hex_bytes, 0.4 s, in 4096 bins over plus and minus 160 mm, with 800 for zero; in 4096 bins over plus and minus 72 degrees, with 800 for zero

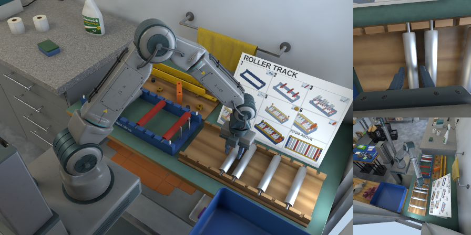R 217 862 695, 0 100 0, 84 0 -54, 36. Base. Camera 912, 1 70 71, 100 -1 0

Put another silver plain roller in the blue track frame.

8057FB881800800800AC6800800800
